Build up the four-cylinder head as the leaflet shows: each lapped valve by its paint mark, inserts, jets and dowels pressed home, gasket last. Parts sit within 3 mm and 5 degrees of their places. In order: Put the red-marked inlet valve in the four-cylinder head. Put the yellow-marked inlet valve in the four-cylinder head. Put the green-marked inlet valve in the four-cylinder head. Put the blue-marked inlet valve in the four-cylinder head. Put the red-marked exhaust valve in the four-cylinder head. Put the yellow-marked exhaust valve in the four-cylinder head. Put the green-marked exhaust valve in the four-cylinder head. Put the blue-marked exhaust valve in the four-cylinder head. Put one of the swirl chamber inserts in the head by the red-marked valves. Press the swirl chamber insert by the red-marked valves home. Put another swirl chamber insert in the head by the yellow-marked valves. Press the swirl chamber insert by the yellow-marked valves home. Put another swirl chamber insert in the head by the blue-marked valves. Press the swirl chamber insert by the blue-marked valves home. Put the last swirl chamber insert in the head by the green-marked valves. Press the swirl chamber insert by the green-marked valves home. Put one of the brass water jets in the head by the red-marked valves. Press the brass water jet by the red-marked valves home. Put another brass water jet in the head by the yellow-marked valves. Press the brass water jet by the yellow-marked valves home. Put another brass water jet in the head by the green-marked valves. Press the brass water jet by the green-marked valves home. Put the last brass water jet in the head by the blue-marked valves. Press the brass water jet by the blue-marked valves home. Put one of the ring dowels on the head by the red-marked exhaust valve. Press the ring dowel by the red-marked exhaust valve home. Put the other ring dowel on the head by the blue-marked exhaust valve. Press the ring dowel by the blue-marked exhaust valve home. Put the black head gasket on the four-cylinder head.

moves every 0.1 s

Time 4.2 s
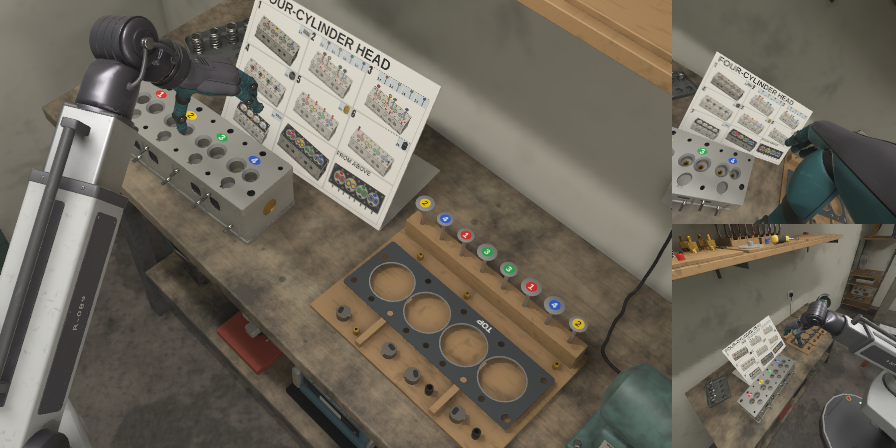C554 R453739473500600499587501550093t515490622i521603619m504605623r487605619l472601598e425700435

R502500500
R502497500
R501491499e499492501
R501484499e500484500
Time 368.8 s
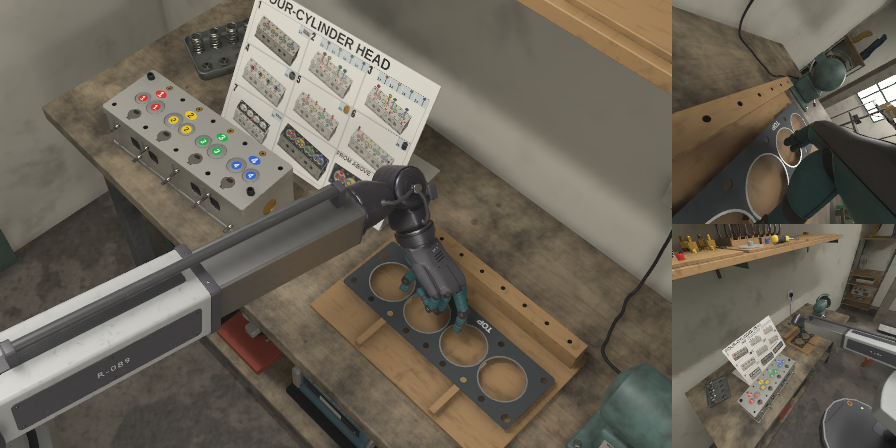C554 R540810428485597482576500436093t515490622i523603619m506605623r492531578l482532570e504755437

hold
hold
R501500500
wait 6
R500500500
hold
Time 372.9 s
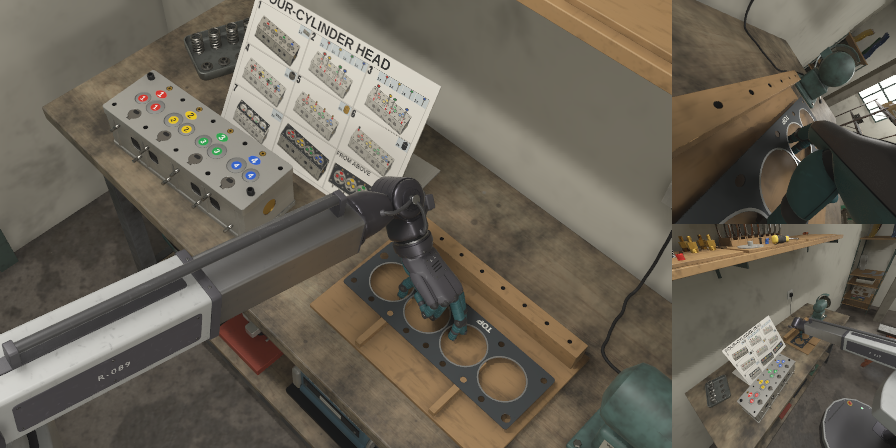C554 R540816428485597482577500436093t516487621i522609617m504600623r492527571l482529563e504761437

Rm499486501
Rm499488500
Rm499487499
Rm500486498
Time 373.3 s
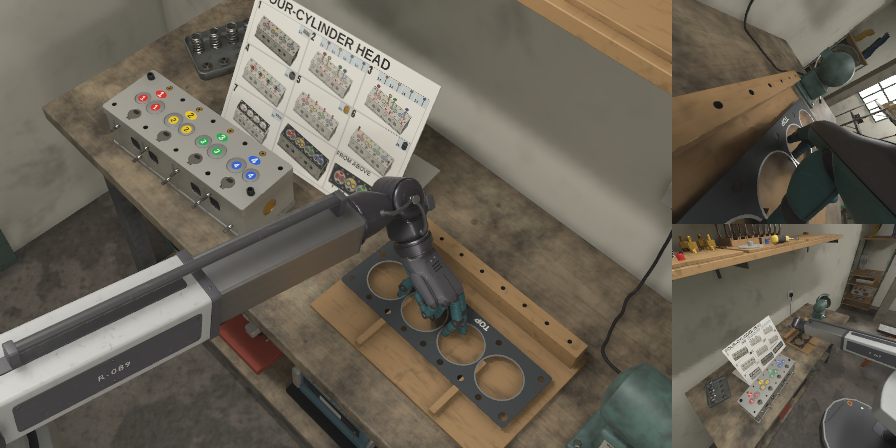C554 R540817428485597482577500436093t516486621i522609617m503587624r492527571l482529563e504761437

Rm501486498
Rm501487498
Rt498505501m502487498
Rt497507501m501488498
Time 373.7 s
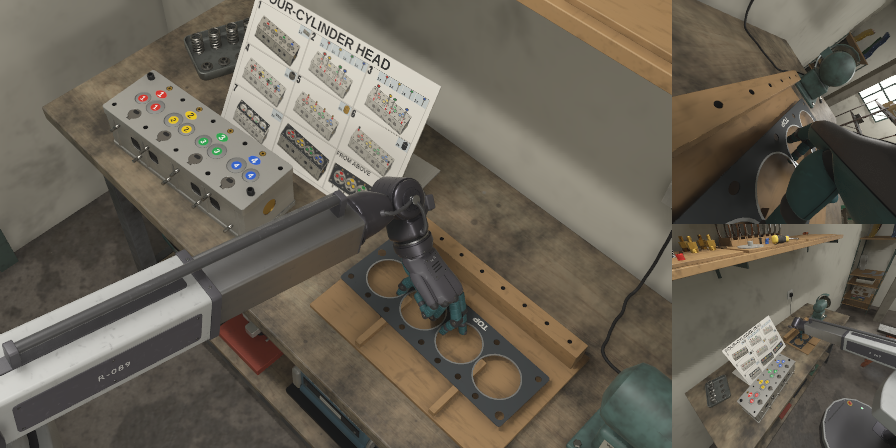C554 R540817428485597482577500436093t517484620i522609617m504583623r492527571l482529563e504761437

Rt496510502
hold
R501498500
R501492499
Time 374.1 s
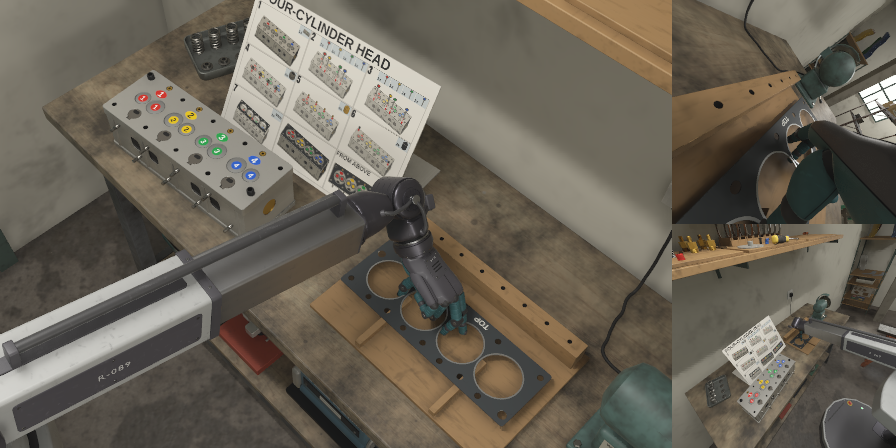C554 R540816428485597482577500436093t516486621i522609617m504584624r492527571l482529563e504761437

R500486499500499500500
R499480500500495500500
R497475502500490500500
R492470503500486500500
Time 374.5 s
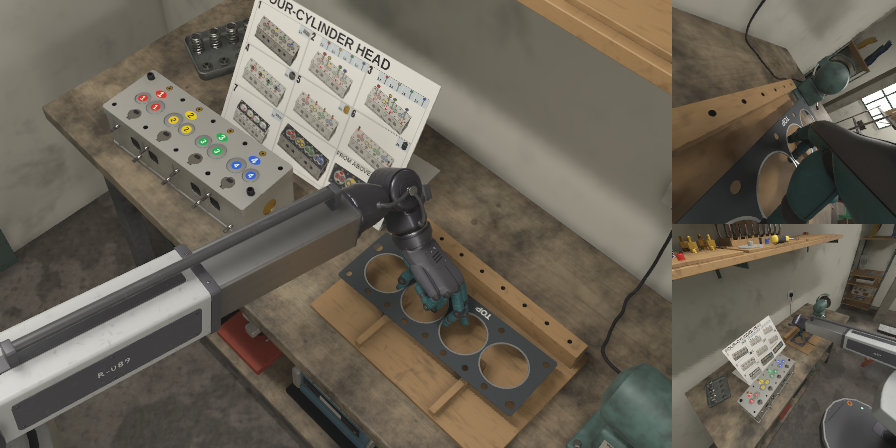C554 R539808428486597481581500442093t516486621i522609617m504584624r492527571l482529563e502754436

R487468505500483500500
R484469507500482499500
R483471508500481499500
R481473509499481500500
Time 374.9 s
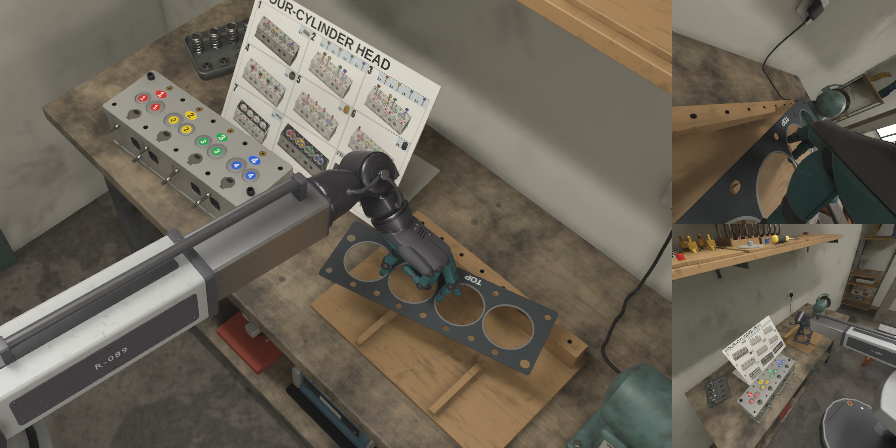C554 R533795431492597478594500465093t516486621i522609617m504584624r492527571l482529563e490743432

R480475509500482500500
R480478509500482500500
R479479510500482500500
R479481511500482500500
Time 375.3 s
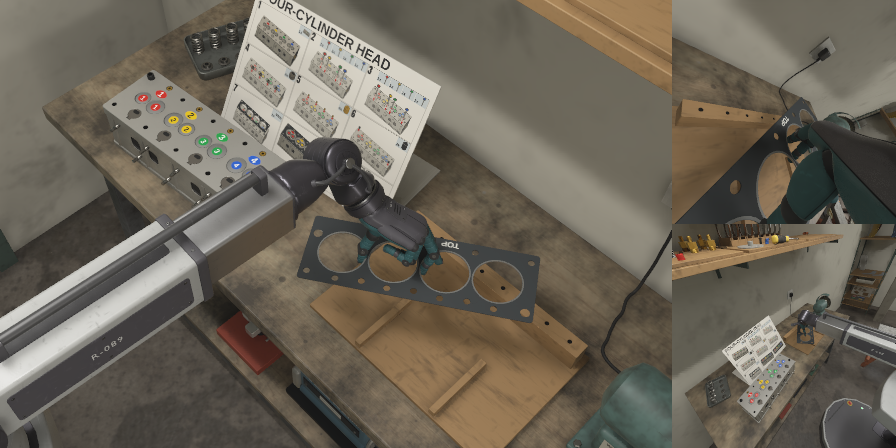C554 R524785435498597476600500492093t516486621i522609617m504584624r492527571l482529563e478735429

R479482511500482500500
R478483511500481500500
R478484511500481500500
R479485512500482500500
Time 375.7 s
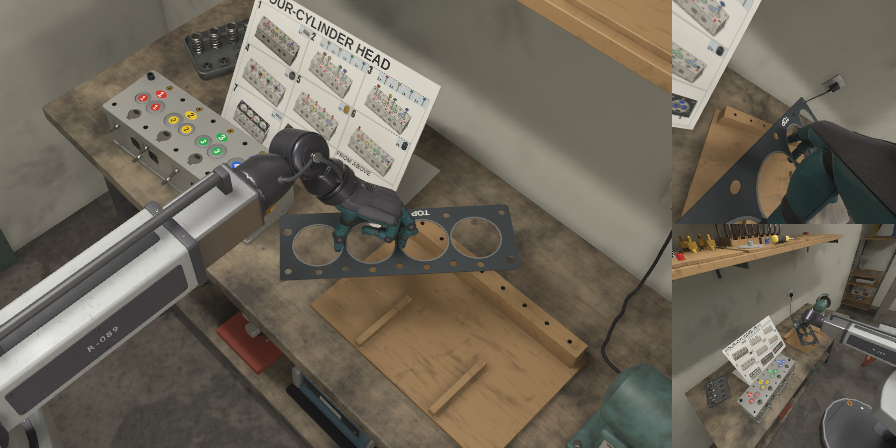C554 R514778440505597477598499520093t516486621i522609617m504584624r492527571l482529563e467729425

R479487512501482501500
R478488512501482501500
R478488512500482500500
R479490513500481500500
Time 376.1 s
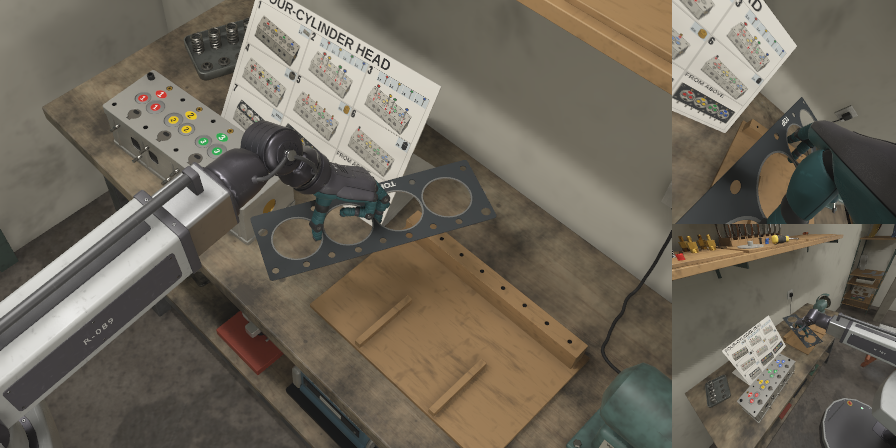C554 R505773446511597479589500546093t516486621i522609617m504584624r492527571l482529563e459724423

R479490514500481501500
R479491514501482501500
R479492513501482500500
R478494513500481500500
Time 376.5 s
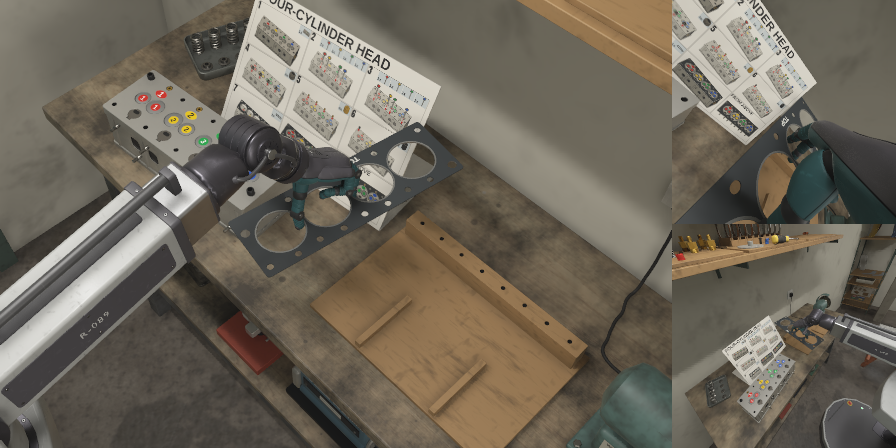C554 R495769452516597483573500569093t516486621i522609617m504584624r492527571l482529563e453721421

R478494515500481500500
R479495515501482501500
R480495515501482501500
R479496515500481501500
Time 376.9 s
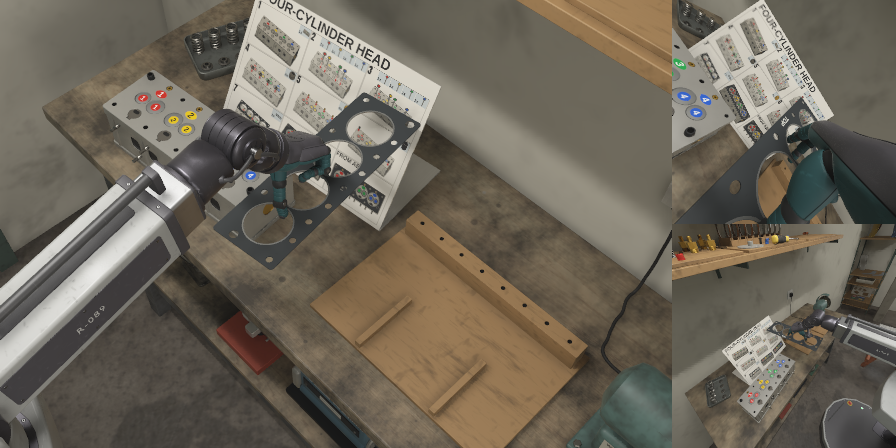C554 R486767459521597488551500586093t516486621i522609617m504584624r492527571l482529563e449720420

R479498515500481501500
R479499516501482501500
R480499516501482500500
R480500516500481500500
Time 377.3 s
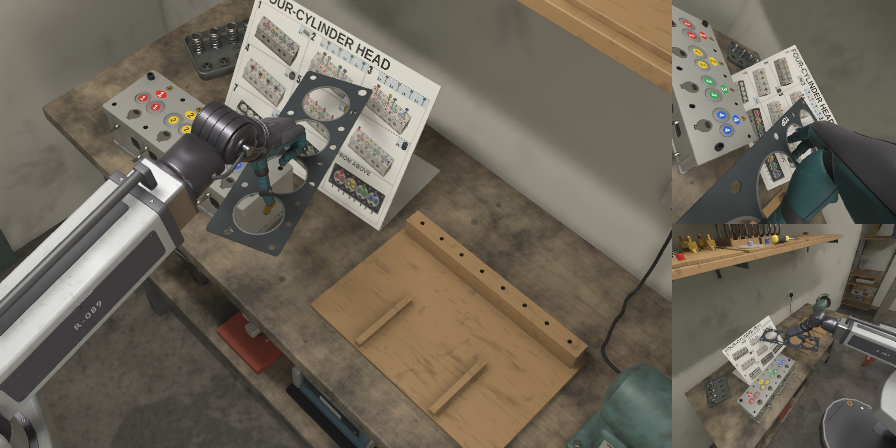C554 R476766467523597494525500597093t516486621i522609617m504584624r492527571l482529563e446719422

R480501516500481501500
R480502517500482501500
R480503517500482501500
R480504518500481501500
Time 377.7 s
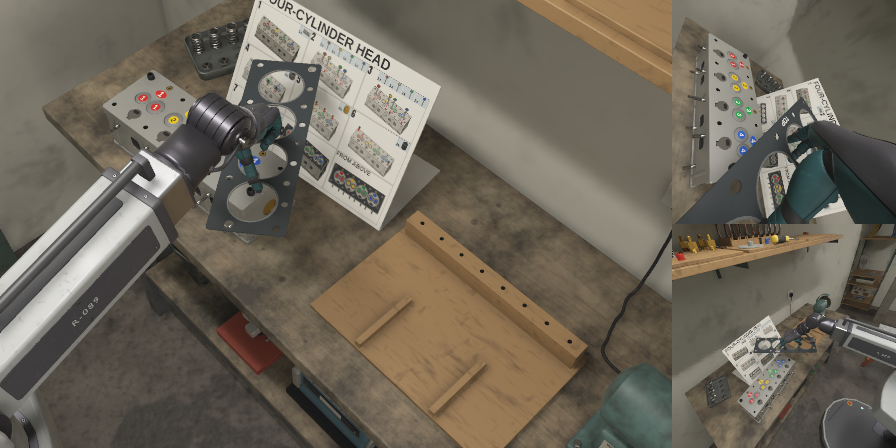C554 R467767474524597500498501600093t516487621i522609617m504584624r492527571l482529563e445720426

R480505518500481501500
R480506518501482501500
R481507519501482501500
R481509519500481501500
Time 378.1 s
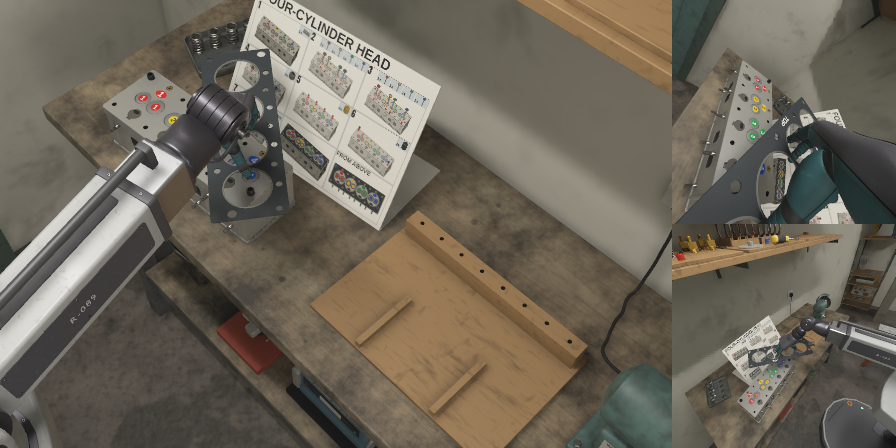C554 R458769483523597507470500595093t516487621i522609617m504584624r492527571l482529563e444722433

R481510519500481501500
R480512520500482501500
R481513520500482501500
R482515520500481501500
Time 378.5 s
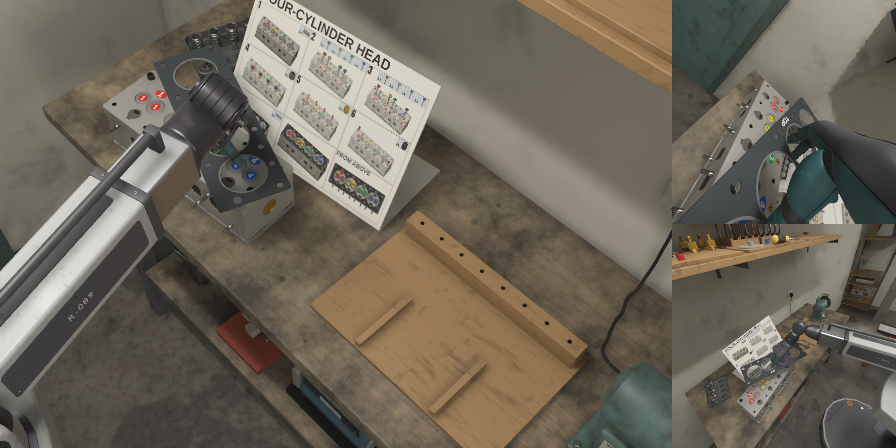C554 R449775492520597512445501584093t516487621i522609617m504584624r492527571l482529563e444726443

R482516520500481501500
R483519520500482501500
R485522519500483501500
R489522515501485501500
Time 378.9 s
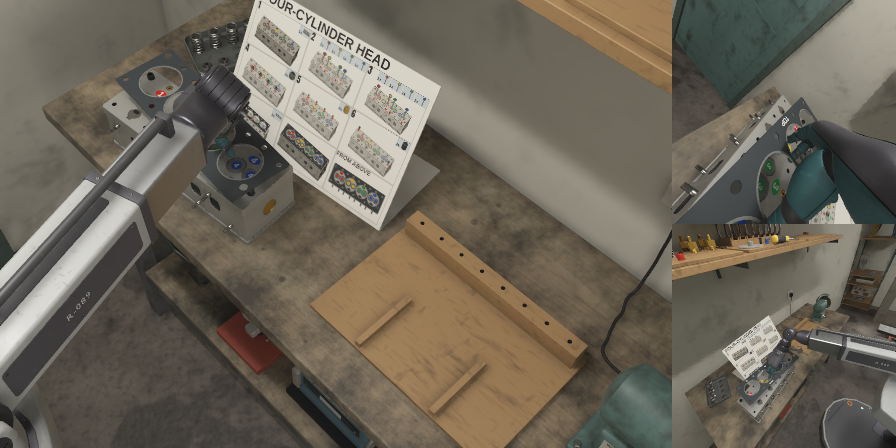C554 R441783501516597517424501566093t516487621i522609617m504584624r492527571l482529563e445733455

R494520509501488500500
R497514504500492500500
R499508501500496501500
R501502499500498501500
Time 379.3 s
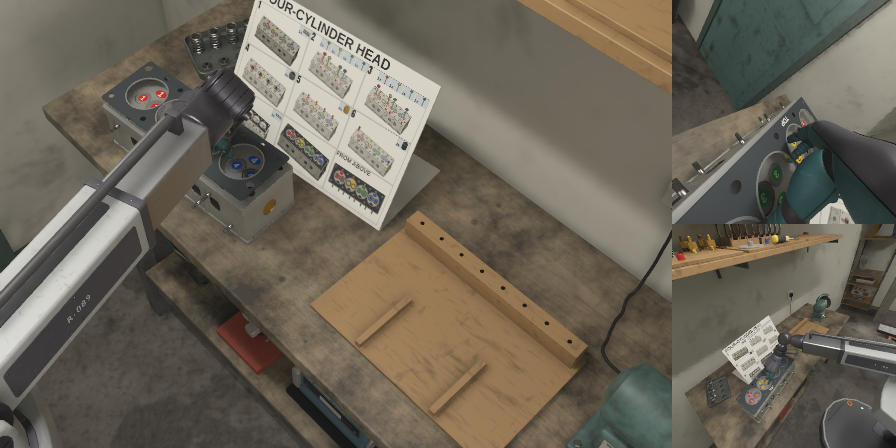C554 R438790504513597519417500555093t516487621i522609617m504584624r492527571l482529563e446738459

hold
hold
R501499500
hold
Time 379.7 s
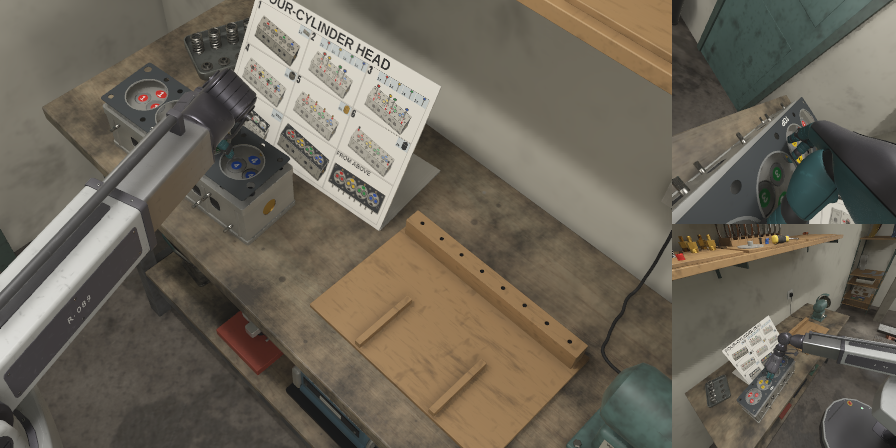C554 R439790503513597519416500554093t516487621i522609617m504584624r492527571l482529563e446738459

hold
hold
hold
hold
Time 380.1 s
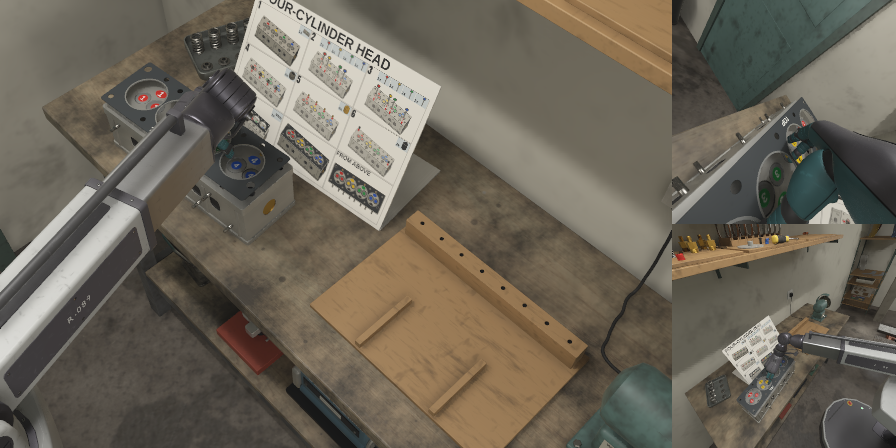C554 R439790503513597519416500555093t516487621i522609617m504584624r492527571l482529563e446738460

R501499499499501499500
R501498500498501499500
R501497500497500498500
R501497500496500498500
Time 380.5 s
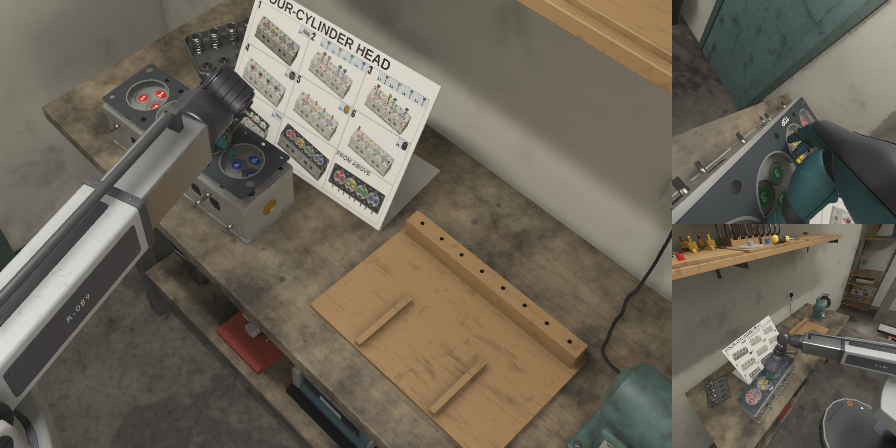C554 R439790503515598516417503555093t516487621i522609617m504584624r492527571l482529563e445737461

R501500499
R501502499
R502502499
R501501500
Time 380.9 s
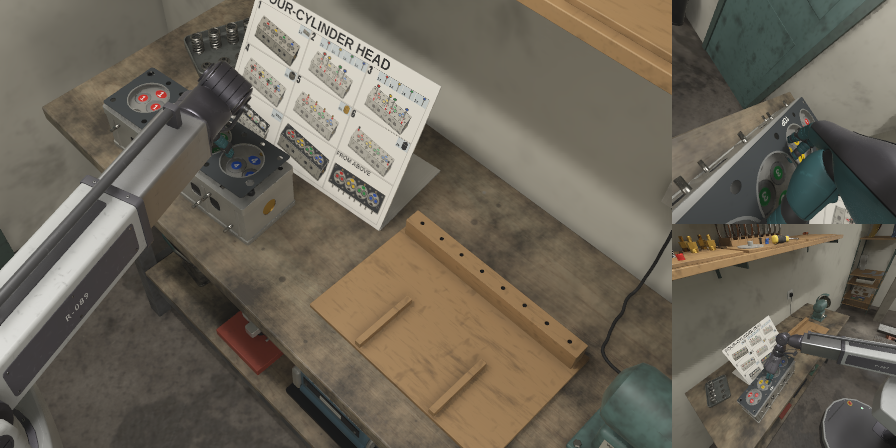C554 R439790503516598514417506555093t516487621i522609617m504584624r492527571l482529563e445737462

R501501500
hold
hold
hold
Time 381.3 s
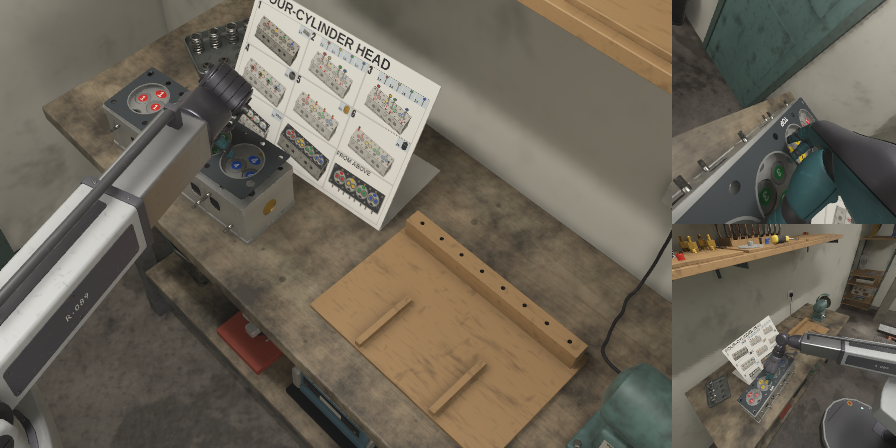C554 R439791503516598514417506555093t516487621i522609617m504584624r492527571l482529563e445738462

Rt503496498m500512500
Rt507493497m500514500
Rt510495497m500514499
Rt504497498
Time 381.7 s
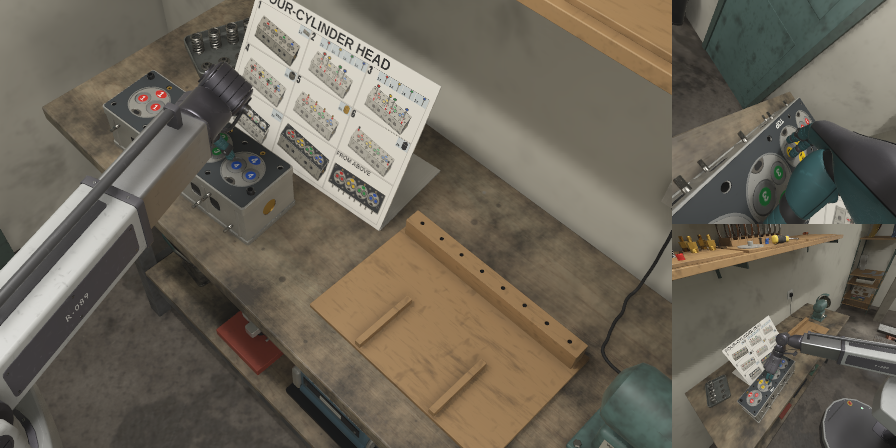C554 R439791503516598514417506555093t522481618i522609617m504597624r492527571l482529563e445737462

Rt498499499m500499499
Rt494499500m500495500
hold
hold
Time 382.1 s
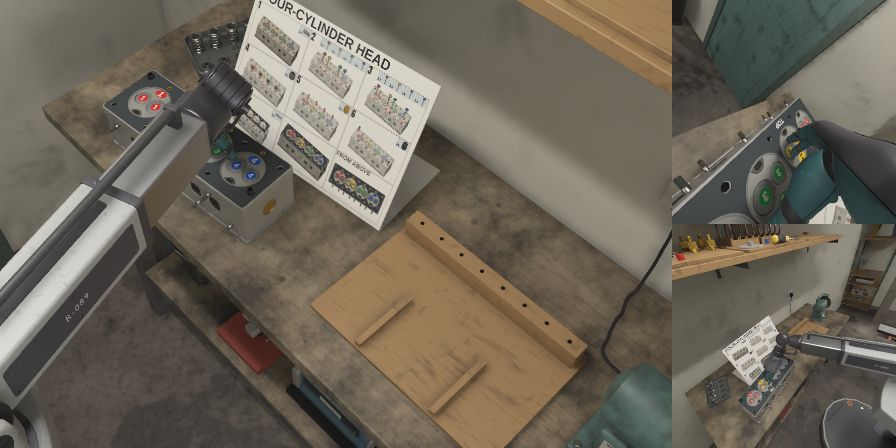C554 R439791503516598514417506555093t519480618i522609617m504595623r492527571l482529563e445737462

hold
R502495499m500499500
R502490498
R502485498
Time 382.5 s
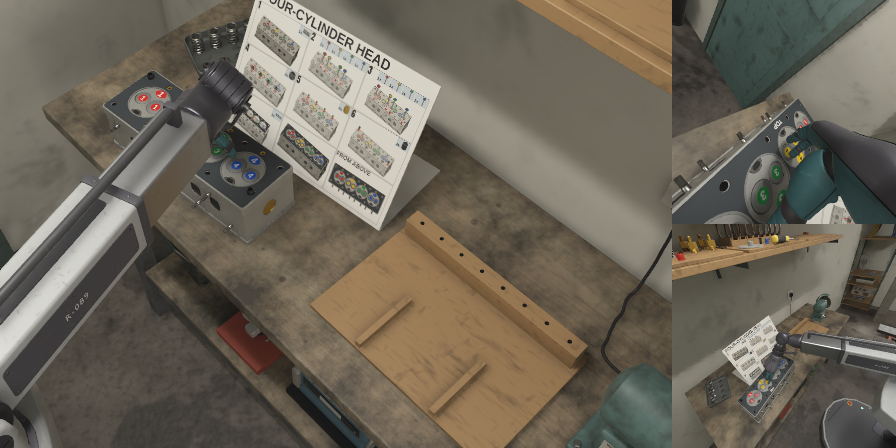C554 R439789503516598514417506555093t518480618i522609617m504594623r492527571l482529563e445736462

R501483499
R501487500
R501493500
hold
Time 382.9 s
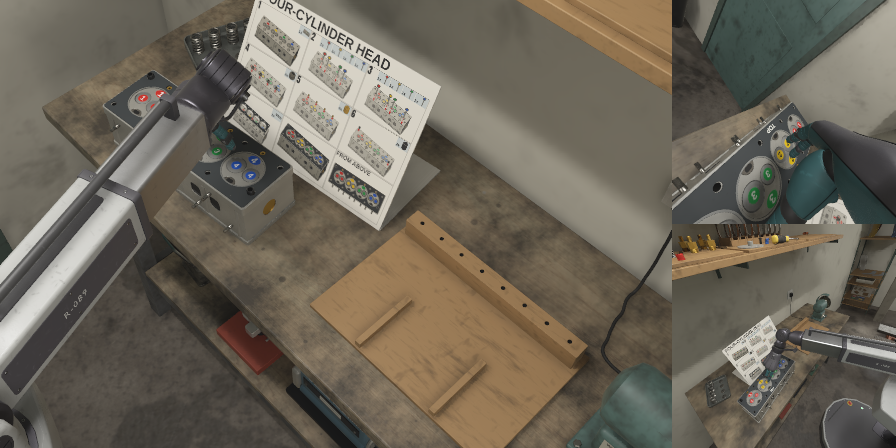C554 R439783503516598514417506555093t518480618i522609617m504594623r492527571l482529563e445731461

hold
hold
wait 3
R500489497500502500500t497510504i502494503m502511500r500505507l500502505
R499478494500505500500
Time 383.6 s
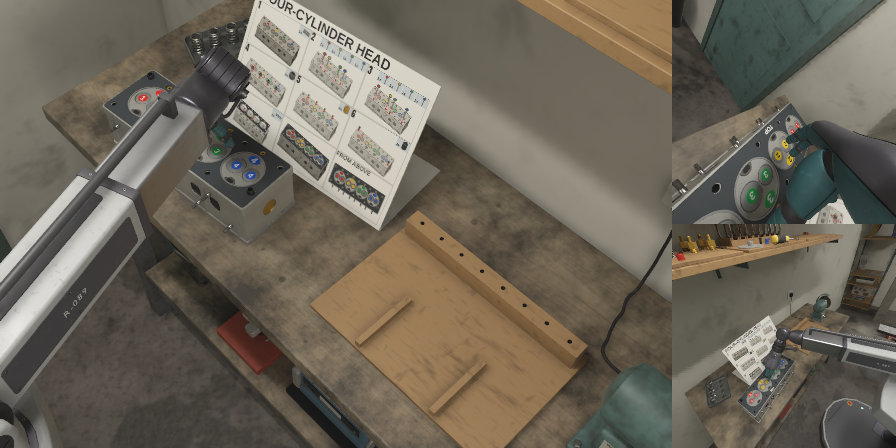C554 R439780502516598513418506557093t517484620i523607618m505599623r492529574l482530565e445730461

R497467488500507500500
R495460482500510500500l500502504
R493456477500512501500l500502503
R492456475500512501500l500501502
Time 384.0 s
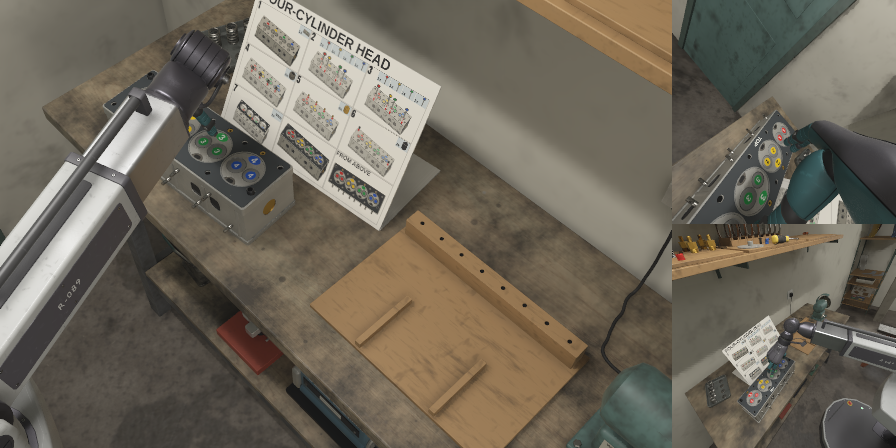C554 R436763495518598511428505569093t515490622i524603619m506605623r492532578l482532570e440717452

R492457474500512500500l500501501
R492459474500512500500
R493468477500509500500
R495477482499506500500
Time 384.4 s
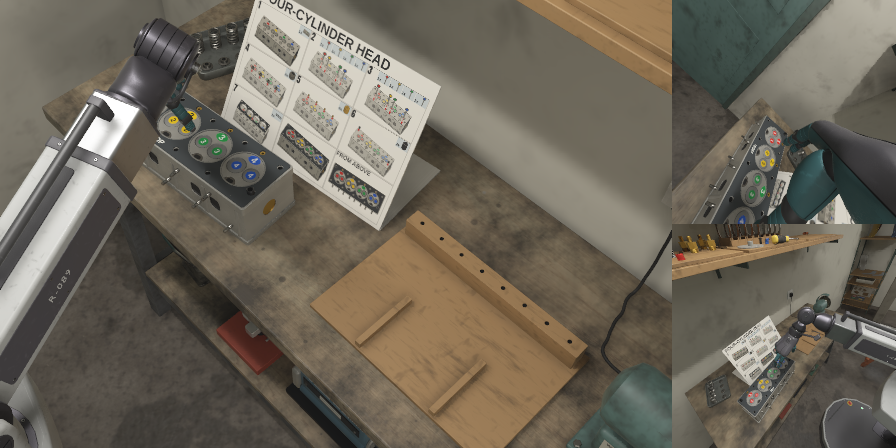C554 R432747484520598509439505579093t515490622i524603619m506605623r492532578l482532570e432703439

R498488488499504501500
R500497494
R501500497
R501500499500500500500
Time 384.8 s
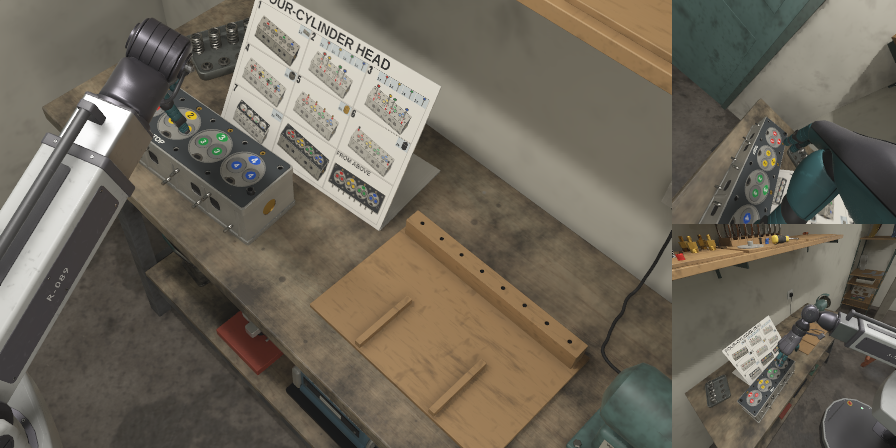C554 R432746482519598507441505580093t515490622i524603619m506605623r492532578l482532570e431701436

hold
hold
hold
hold
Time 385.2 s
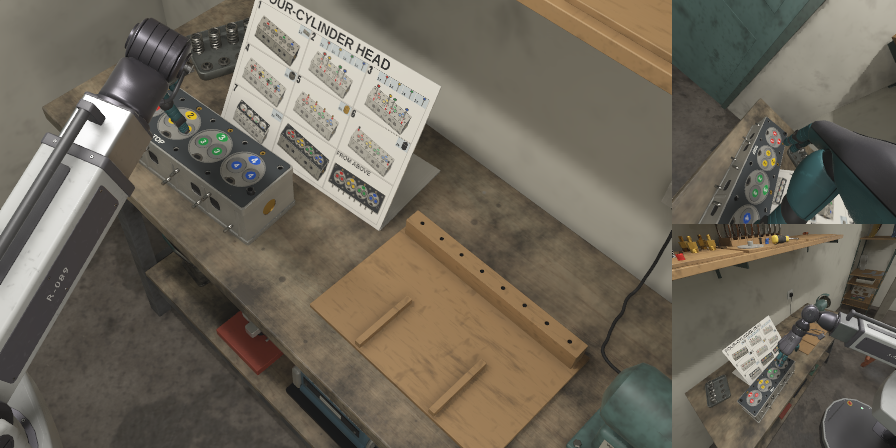C554 R431746482519598507441506580093t515490622i524603619m506605623r492532578l482532570e431701436

hold
hold
hold
hold
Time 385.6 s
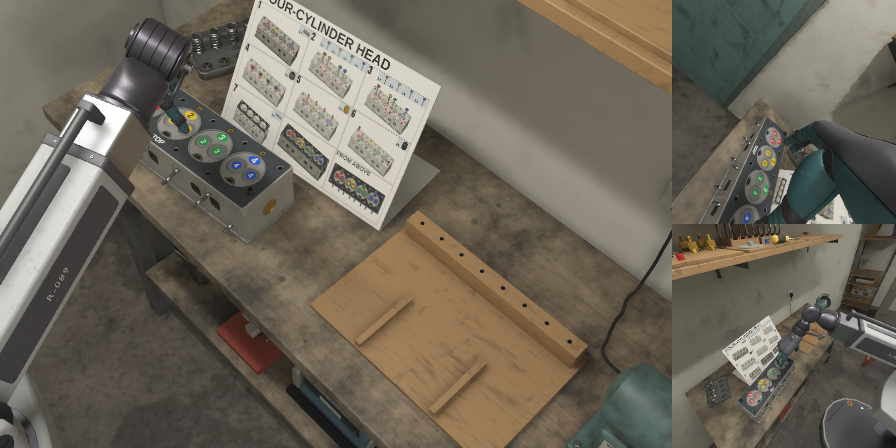C554 R431746482519598507441506580093t515490622i524603619m506605623r492532578l482532570e431701436

done
